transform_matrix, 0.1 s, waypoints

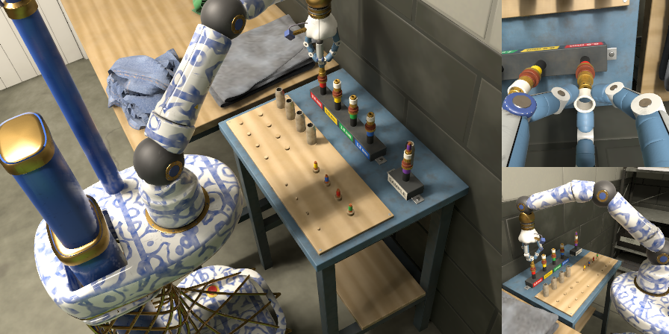R 598 212 145, -1 1 -100, 57 82 0, 17, tips 0 -16 147, 13 7 147, -15 9 146. Base. Camera 1 -877 1101, 19 65 -74, 89 -43 -14
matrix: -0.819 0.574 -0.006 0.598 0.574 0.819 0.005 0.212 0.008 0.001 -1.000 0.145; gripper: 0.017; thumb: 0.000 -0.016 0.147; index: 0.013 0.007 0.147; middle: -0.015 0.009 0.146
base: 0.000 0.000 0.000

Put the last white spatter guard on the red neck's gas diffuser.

matrix: -0.817 0.577 -0.001 0.596 0.577 0.817 -0.002 0.212 0.000 -0.002 -1.000 0.141; gripper: 0.002; thumb: 0.000 -0.010 0.144; index: 0.006 0.004 0.144; middle: -0.009 0.006 0.143
base: 0.000 0.000 -0.001
